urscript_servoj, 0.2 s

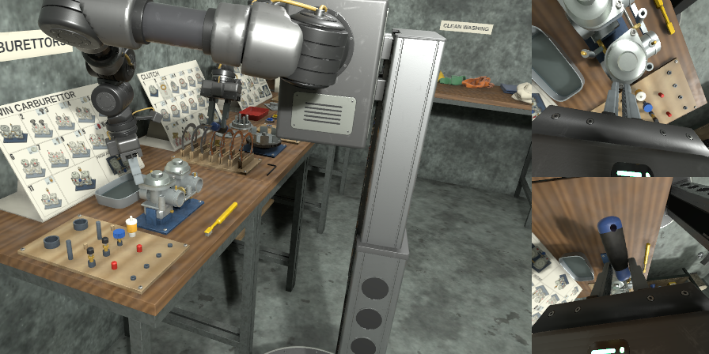R joints 93 50 -99 136 -64 -2 85, 381 -204 1049, 0 34 -94, -100 1 0, 30. L joints 98 13 -121 97 -53 15 30, 481 93 980, -17 -13 -98, -59 80 -1, 8. Torso joints 852. Base. Camera -19 987 1428, 18 -90 -40, -97 -23 6
servoj([1.6195, 0.8683, -1.7318, 2.3768, -1.1147, -0.0435, 1.4912]) # right
rq_move(186) # right
servoj([1.7142, 0.2328, -2.1198, 1.6929, -0.9327, 0.2602, 0.5252]) # left
rq_move(237) # left
set_torso([0.852])
set_base([0.000, 0.000, 0.0000])

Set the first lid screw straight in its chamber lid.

servoj([1.6205, 0.8680, -1.7312, 2.3773, -1.1148, -0.0425, 1.4923]) # right
rq_move(254) # right
servoj([1.7134, 0.2276, -2.1222, 1.6881, -0.9377, 0.2639, 0.5258]) # left
rq_move(209) # left
set_base([0.000, 0.000, -0.0004])
